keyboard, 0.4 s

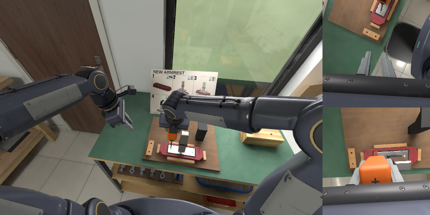R 53 508 361, 3 96 27, 99 1 -13, 42. L -128 436 334, 31 95 6, 19 0 -98, 21. Base. Camera 718, 0 71 70, 100 0 0

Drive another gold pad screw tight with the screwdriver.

R> f6 x10
